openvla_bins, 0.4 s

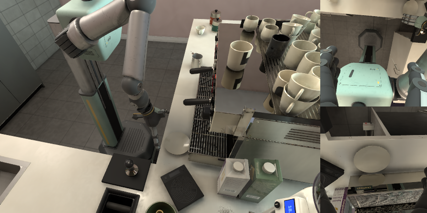R 8 110 885, 38 61 70, 13 -78 61, 126, tips 0 -97 130, 23 95 133, 0 95 133, -23 95 133. L -77 -488 735, 5 67 74, -23 73 -65, 126, tips 0 76 145, 23 -74 147, 0 -74 147, -23 -74 147. Camera 844, -5 -67 -74

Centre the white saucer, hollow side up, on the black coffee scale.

139 145 145 130 133 124 255 128 128 128 128 128 128 128 128 128 128 128 128 128 128 128 128 128 128 255 128 128 128 128 128 128 128 128 128 128 128 128
